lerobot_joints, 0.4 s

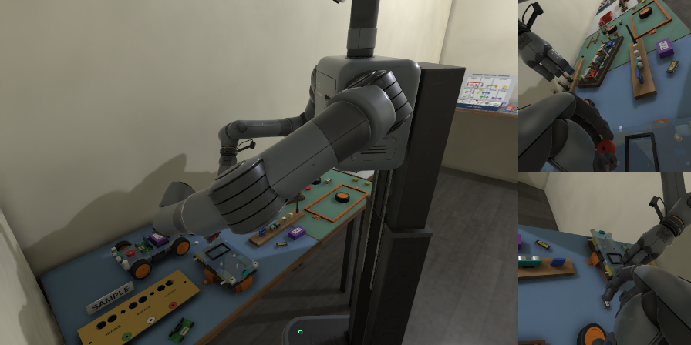R joints -3 49 -16 123 75 -75 -51, 408 -197 122, 0 1 -100, 11 99 1, 31, tips 17 14 109, 27 79 110, 6 44 75, -13 40 67. L joints 60 47 -88 81 -59 47 95, 457 27 91, 0 0 -100, 31 95 0, 14, tips 16 -33 122, 25 -64 124, 6 -64 124, -13 -42 57. Torso joints 788. Base. Camera 295 733 632, 1 -91 -42, -100 0 -4
{"right_j1.pos": -2.7, "right_j2.pos": 48.6, "right_j3.pos": -15.9, "right_j4.pos": 123.4, "right_j5.pos": 74.5, "right_j6.pos": -74.8, "right_j7.pos": -51.3, "right_grip.pos": 33, "right_thumb_x.pos": 17.1, "right_thumb_y.pos": 13.7, "right_thumb_z.pos": 109.2, "right_index_x.pos": 26.9, "right_index_y.pos": 79.1, "right_index_z.pos": 110.1, "right_middle_x.pos": 5.6, "right_middle_y.pos": 44.0, "right_middle_z.pos": 74.8, "right_ring_x.pos": -13.1, "right_ring_y.pos": 40.2, "right_ring_z.pos": 66.7, "left_j1.pos": 59.7, "left_j2.pos": 46.6, "left_j3.pos": -88.3, "left_j4.pos": 81.1, "left_j5.pos": -59.4, "left_j6.pos": 47.1, "left_j7.pos": 95.1, "left_grip.pos": 15, "left_thumb_x.pos": 16.2, "left_thumb_y.pos": -33.0, "left_thumb_z.pos": 122.0, "left_index_x.pos": 25.0, "left_index_y.pos": -63.6, "left_index_z.pos": 123.7, "left_middle_x.pos": 5.6, "left_middle_y.pos": -64.3, "left_middle_z.pos": 124.1, "left_ring_x.pos": -13.5, "left_ring_y.pos": -42.1, "left_ring_z.pos": 56.9, "t1.pos": 787.5, "forward.pos": 0.0, "left.pos": 0.0, "turn_left.pos": 0.0}

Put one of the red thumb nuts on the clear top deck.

{"right_j1.pos": -2.7, "right_j2.pos": 48.6, "right_j3.pos": -16.0, "right_j4.pos": 123.4, "right_j5.pos": 74.5, "right_j6.pos": -74.8, "right_j7.pos": -51.3, "right_grip.pos": 33, "right_thumb_x.pos": 17.0, "right_thumb_y.pos": 13.2, "right_thumb_z.pos": 109.2, "right_index_x.pos": 27.0, "right_index_y.pos": 79.3, "right_index_z.pos": 110.9, "right_middle_x.pos": 5.6, "right_middle_y.pos": 44.0, "right_middle_z.pos": 74.9, "right_ring_x.pos": -13.2, "right_ring_y.pos": 40.2, "right_ring_z.pos": 66.7, "left_j1.pos": 59.0, "left_j2.pos": 46.6, "left_j3.pos": -88.0, "left_j4.pos": 80.4, "left_j5.pos": -59.2, "left_j6.pos": 46.2, "left_j7.pos": 94.6, "left_grip.pos": 0, "left_thumb_x.pos": 22.4, "left_thumb_y.pos": -70.1, "left_thumb_z.pos": 101.5, "left_index_x.pos": 23.1, "left_index_y.pos": -43.4, "left_index_z.pos": 115.3, "left_middle_x.pos": 5.6, "left_middle_y.pos": -42.1, "left_middle_z.pos": 112.2, "left_ring_x.pos": -13.3, "left_ring_y.pos": -41.3, "left_ring_z.pos": 57.1, "t1.pos": 787.5, "forward.pos": 0.0, "left.pos": 0.0, "turn_left.pos": 0.0}
